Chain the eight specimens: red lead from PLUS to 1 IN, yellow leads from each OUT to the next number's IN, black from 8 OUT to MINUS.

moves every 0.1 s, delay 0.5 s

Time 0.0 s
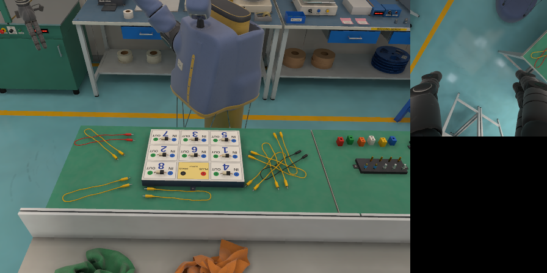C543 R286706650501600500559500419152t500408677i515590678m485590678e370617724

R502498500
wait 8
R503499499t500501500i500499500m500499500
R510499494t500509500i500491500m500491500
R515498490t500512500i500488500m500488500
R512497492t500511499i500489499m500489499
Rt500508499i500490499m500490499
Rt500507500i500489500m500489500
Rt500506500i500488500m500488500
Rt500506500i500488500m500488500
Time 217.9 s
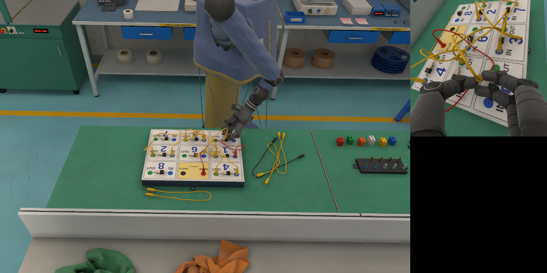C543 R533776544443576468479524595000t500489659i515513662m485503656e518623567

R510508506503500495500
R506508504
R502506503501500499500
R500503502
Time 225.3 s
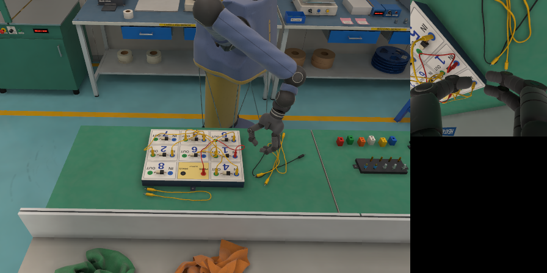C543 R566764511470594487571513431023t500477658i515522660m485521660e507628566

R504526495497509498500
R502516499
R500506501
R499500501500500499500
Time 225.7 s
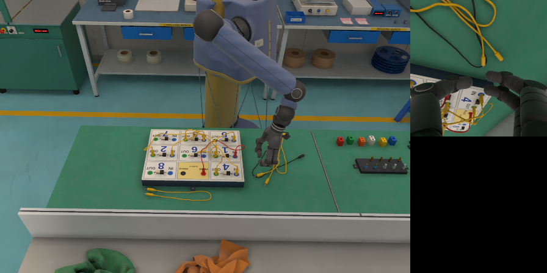C543 R569778505473596489519495402023t500477658i515522660m485521660e507640559

R500498501
hold
hold
R500501501500501500500
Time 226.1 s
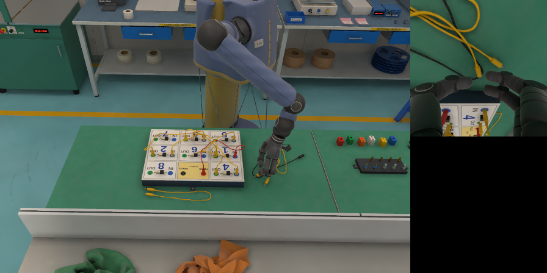C543 R571789503474596489507491401023t500477658i515522660m485521660e511647554

R499505502499503500500
R499510501499503500500
R499512501500503499500
R499513503
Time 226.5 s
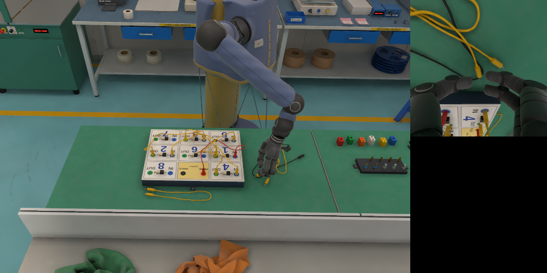C543 R571789503474596489506491401023t500477658i515522660m485521660e510647554

R498511505500501500500e496517493
R497506507e491520493
R497502509e487518495
R498498507
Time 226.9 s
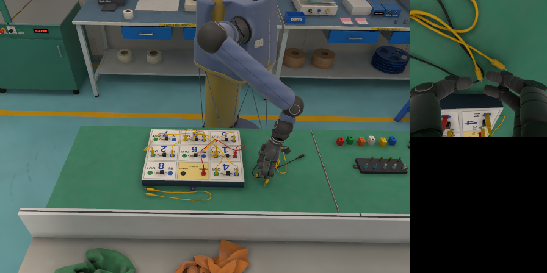C543 R570793503474596490503490401023t500477658i515522660m485521660e511649553

hold
hold
hold
hold
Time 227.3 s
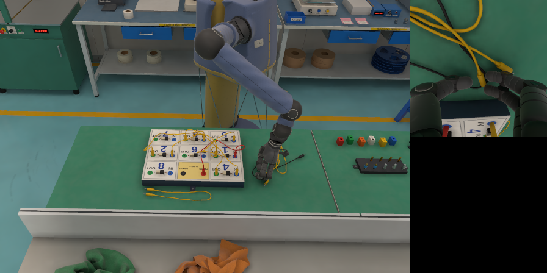C543 R569798504474596491501491400023t500477658i515522660m485522660e509655551

hold
hold
hold
R504502501500502500500e490530491
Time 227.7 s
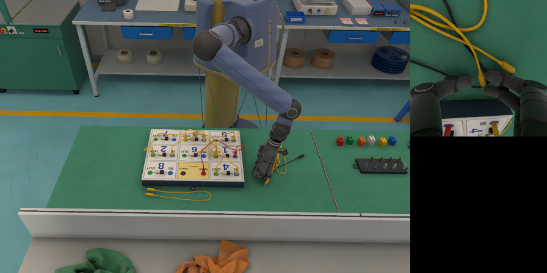C543 R569797505474596491501491400023t500477658i515522660m485522660e506657550

R503503500500505500500e478556486
R495502498500506500500e476553490
R494500499t500503500i500498500e487530495
Rt500506500i500496501
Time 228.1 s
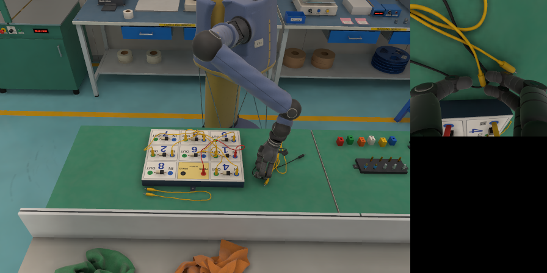C543 R569797505474596491501491400023t500477658i515522660m485522660e506657550

hold
Rt500504500i500496501
R499500501t500503500i500496501
Ri500496501
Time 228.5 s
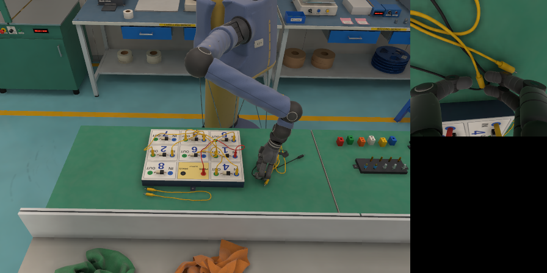C543 R569798505474596492495491401022t500477658i515520659m485522660e499673547

Rt500503500i500496501
Rt500503500i500496501
Rt500503500i500502501
Rt500499500i500501501
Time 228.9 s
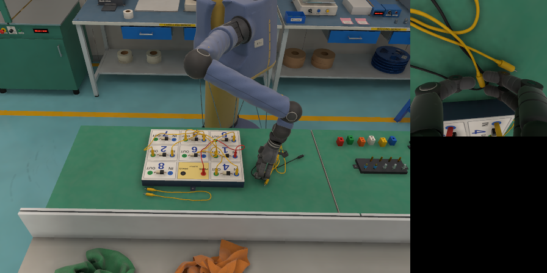C543 R569798505474596492495490401014t500483658i515517659m485522660e498675546

Rt500501498i500498499m500497499
Rt500504497i500495499m500495498
Rt500506496i500494498m500494497
Rt500505497m500495498
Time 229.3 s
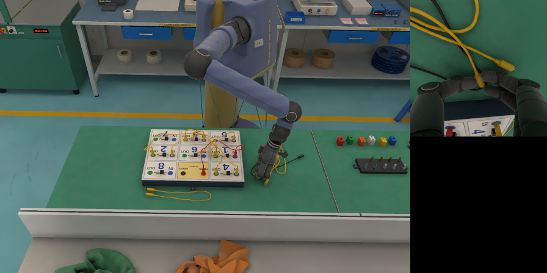C543 R569798505474596492495490401009t500486659i515513659m485522660e497675547

hold
hold
R500491501t500507496i500493498m500496499e503493501
R500480501t500512493i500489496m500492497e504482504
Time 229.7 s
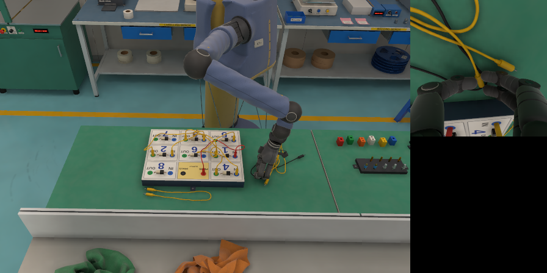C543 R569798505474596492495490401007t500486658i515513659m485519659e497675546

R503465502t500513492i500488495m500492497e505469508
R505454504500499500500t500514491i500487494m500491497e503470509
R510444505499495499500t500514491i500486493e500470511
R513441505498491498500i500485493e497467514
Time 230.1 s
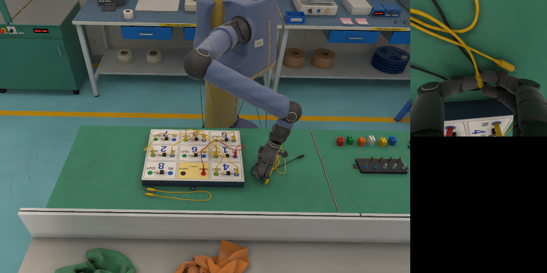C543 R569798505474596492495491401006t500486658i515513659m485517658e497675546

R515438506497488497500t500513491m500500501e495465517
R516440507496486497500e494469517
R516441507496484497500e490473517
R515442507495482497500e489476517
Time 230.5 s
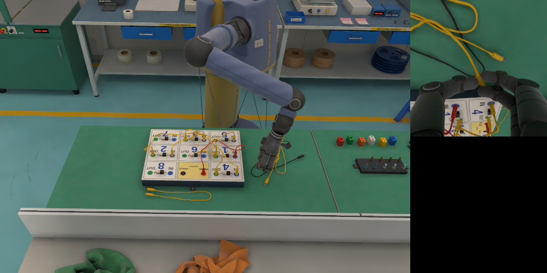C543 R570782505475596491497490401000t500489658i515513660m485509654e498663550

R514443506494482498500
R514443506493482498500
R514444507493481498500
R512445507492480499500
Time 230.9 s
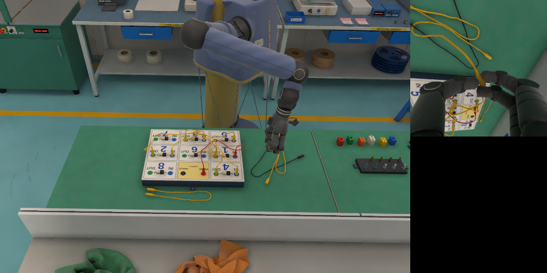C543 R577756507482597482516485402000t500489658i515513660m485507654e495648558

R511444506491481500500
R510444506491481501500
R509444505490481501500e485493514
R507444504490482501500e484496513
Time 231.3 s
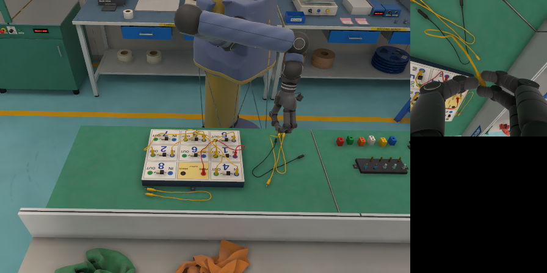C543 R585728509494594467545473415000t500489658i515513660m485507654e487636568

R506444504490483502500i500484491m500501501e486494514
R505442504489483503500e486493514
R505441505488484503500e487493514
R504441505488485503500
